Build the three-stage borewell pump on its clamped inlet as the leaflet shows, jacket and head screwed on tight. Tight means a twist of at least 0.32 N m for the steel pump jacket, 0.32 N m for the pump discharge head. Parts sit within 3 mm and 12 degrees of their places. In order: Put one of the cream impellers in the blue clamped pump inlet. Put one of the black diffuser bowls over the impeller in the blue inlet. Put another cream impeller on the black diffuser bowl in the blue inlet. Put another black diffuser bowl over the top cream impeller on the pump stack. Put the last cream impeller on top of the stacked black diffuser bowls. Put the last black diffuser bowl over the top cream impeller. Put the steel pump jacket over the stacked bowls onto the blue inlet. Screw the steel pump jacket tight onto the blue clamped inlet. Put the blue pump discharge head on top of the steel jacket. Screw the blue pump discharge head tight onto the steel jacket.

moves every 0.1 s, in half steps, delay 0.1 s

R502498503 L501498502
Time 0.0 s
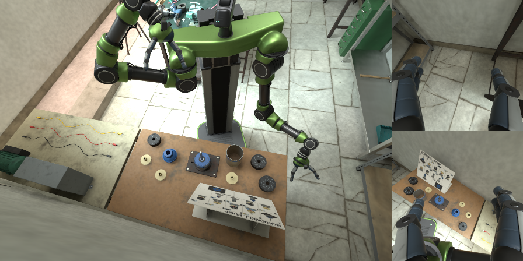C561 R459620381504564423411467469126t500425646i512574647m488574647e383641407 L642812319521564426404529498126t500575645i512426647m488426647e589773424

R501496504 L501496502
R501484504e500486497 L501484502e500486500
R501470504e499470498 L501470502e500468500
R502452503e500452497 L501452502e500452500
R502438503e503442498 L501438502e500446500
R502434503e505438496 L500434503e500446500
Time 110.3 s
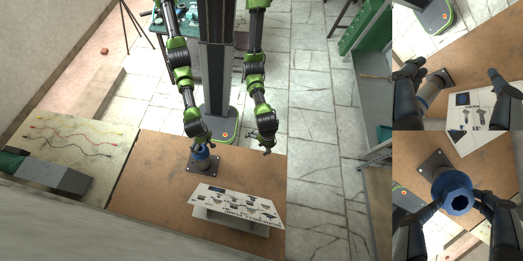C561 R483725340476596484424471442048t500466644i512532646m488531647e466648422 L558734346481596522562529427116t500567646i512434647m488434647e557684433

R500498493496642501500
R498500494497642502500t500529491i500476493m500477493
R495500494497640502500
R494500495498640504500t500530490i500475493m500476493
R493500498498632504500
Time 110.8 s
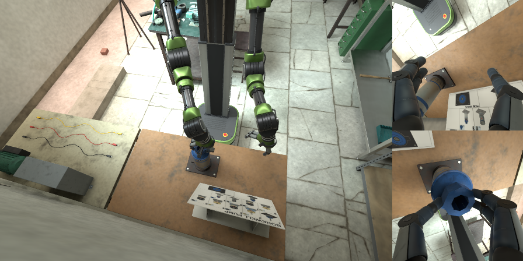C561 R483725340474596513411471536048t500467644i512532646m488531647e465649422 L558734346481596522562529427116t500567646i512434647m488434647e557684433

R493498498498616504500
R493498500498588504500t500516496i500486497m500487497
R494498502498554504500t500499500i500499500m500499500
R494498502500526503500t500498500i500501500m500501500
Rt500497500i500502500m500502500
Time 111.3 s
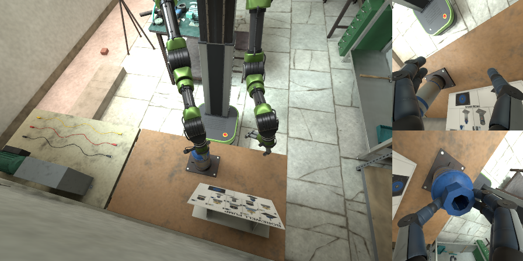C561 R483726339489596527462471588049t500466644i512533647m488532647e465650424 L558734346481596522562529427116t500567646i512434647m488434647e557684433

Rt500497500i500503500m500503500
Rt500492501i500508500m500509500
Rt500487501i500511500m500514499
Rt500486501m500511500
Rt500494501m500505500
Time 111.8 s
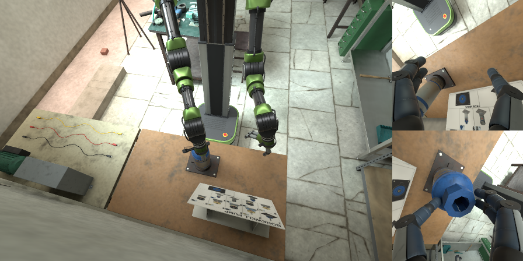C561 R482726339490596527466471589067t500457645i512541647m488542647e465650423 L558734346481596522562529427116t500567646i512434647m488434647e557684433

Rt500500501
R501496504t500503500m500499500
hold
R501498504
hold
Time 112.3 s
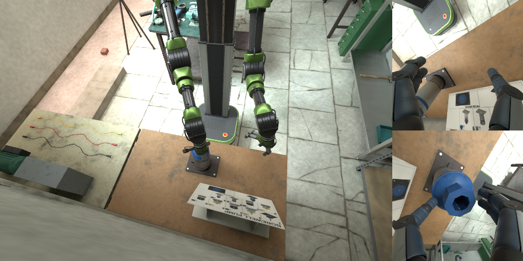C561 R483726339490596527466471589076t500453645i512546647m488546647e465649423 L558734346481596522562529427116t500567646i512434647m488434647e557684433

R499498506
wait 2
R499498506500470500500
R500498507500438500500
R501496509500402500500
R501496509500380500500
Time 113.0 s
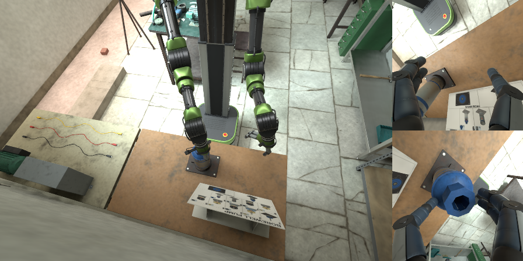C561 R483726339482595524442470576076t500453645i512546647m488546647e466650423 L558734346481596522562529427116t500567646i512434647m488434647e557684433

R501498509500366500500
R500498507499360498500
R500498507500358497500
R499496508502360499500
R499496508502360499500
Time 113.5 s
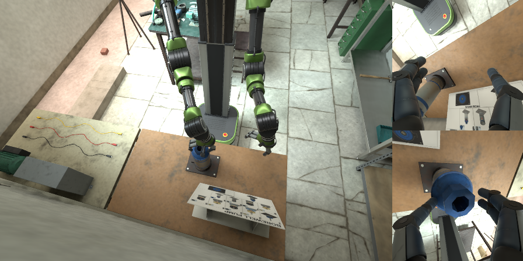C561 R483726340470595500405470501076t500453645i512546647m488546647e466650423 L558734346481596522562529427116t500567646i512434647m488434647e557684433

R497496510502360499500
R495498511502360499500
R494498509502360499500
R494498509502360499500
R495496506502360499500
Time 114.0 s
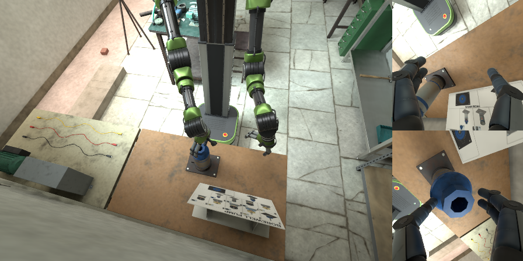C561 R483726340485595474451470418076t500453645i512546647m488546647e465650423 L558734346481596522562529427116t500567646i512434647m488434647e557684433

R495496506503360500500
R495498506501360502500
R495498506501358502500
R495498506500358500500
R495496504500358500500
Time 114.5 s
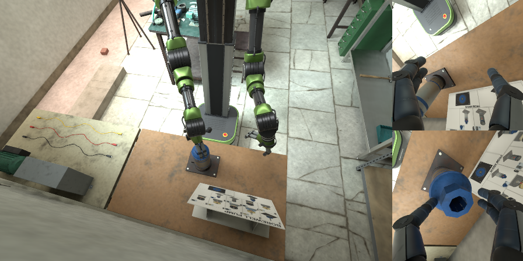C561 R482726339517596476555470422076t500453645i512546647m488546647e466649423 L558734346481596522562529427116t500567646i512434647m488434647e557684433

R495496504501360502500
R497498502501360502500
R497498502501360502500
R497498500500360500500
R497498500498360501500
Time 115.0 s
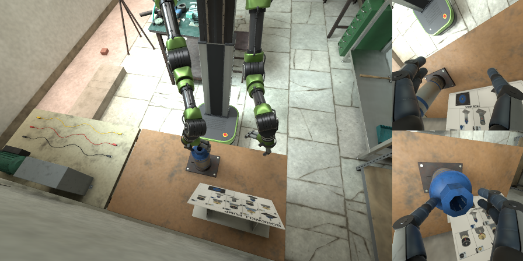C561 R482726339529596503595470507076t500453645i512546647m488546647e466648422 L558734346481596522562529427116t500567646i512434647m488434647e557684433

R498496501498358501500
R500498503498358501500
R501498502500360500500
R501498502499362498500
R500496500499376498500
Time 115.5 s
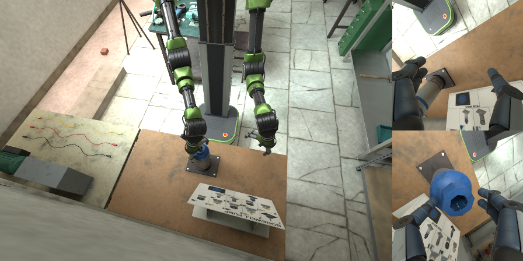C561 R483726339515595526550470581076t500453645i512546647m488546647e466649423 L558734346481596522562529427116t500567646i512434647m488434647e557684433

R500498503497396500500t500505500i500496500m500496500
R498498501497432500500t500512500i500488500m500488500
R498498504497464500500t500512500i500488500m500488500
Rt500512500i500488500m500488500
R499496506500496500500t500512500i500497500m500488500
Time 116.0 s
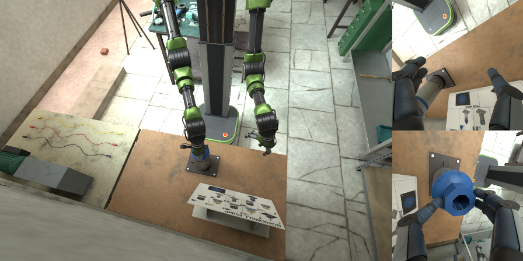C561 R483726339499596529497471596055t500464645i512536647m488536647e466649423 L558734346481596522562529427116t500567646i512434647m488434647e557684433

Rt500501500i500499500m500496500
R499498506t500512497i500490498m500491498
Rt500525492i500479495m500482495
Rt500534487i500472492m500474492
hold
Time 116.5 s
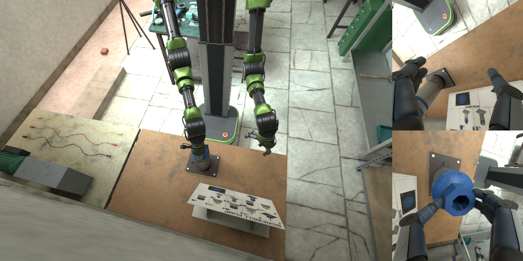C561 R483726339498596529496471596050t500467645i512534647m488533647e466650423 L558734346481596522562529427116t500567646i512434647m488434647e557684433

R499496506502506499500t500533488i500472492m500473492
R498496507502532499500
R496496508500566500500
R494496509500602500500
R494496509500628500500
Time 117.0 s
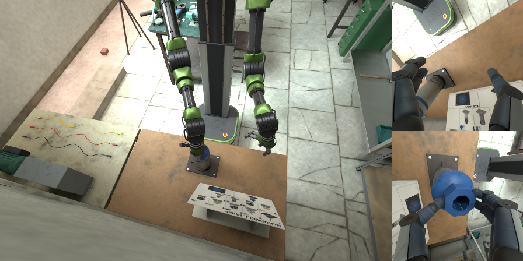C561 R482726339505596529517471594049t500468645i512534647m488533647e465650423 L558734346481596522562529427116t500567646i512434647m488434647e557684433

R495496511500644500500
R498496511500650500500
R498496511500652500500
R501496512502652499500
R503496510502652499500
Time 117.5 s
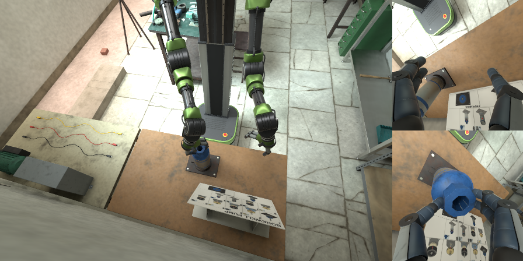C561 R482726339527596509590471532049t500467645i512534646m488532647e465651424 L557734346481596522562529427116t500567646i512434647m488434647e557684434

R504496509502652499500
R504496509502650499500
R506496508500650500500
R508496507499650498500
R508496504499652498500
